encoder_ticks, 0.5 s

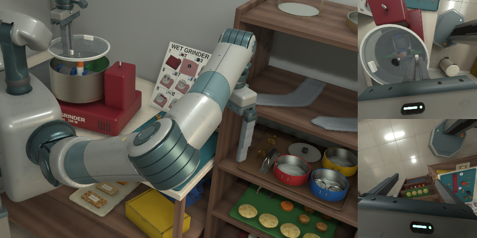R joints -2 122 29 108 -51 102 -149, 400 -450 386, 0 0 -100, 0 100 0, 128. L joints 7 134 11 126 -44 78 -22, 363 380 321, 1 -1 -100, -82 -58 0, 11. Torso joints 625. Base. Camera -260 -1080 1012, 54 66 -53, 80 -60 7
2028,3431,2376,3277,1468,3205,353,128,2126,3571,2176,3480,1550,2938,1797,11,625,0,0,2048

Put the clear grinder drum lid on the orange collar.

2028,3431,2376,3277,1468,3205,353,128,2113,3555,2155,3519,1508,2896,1821,0,625,0,0,2048
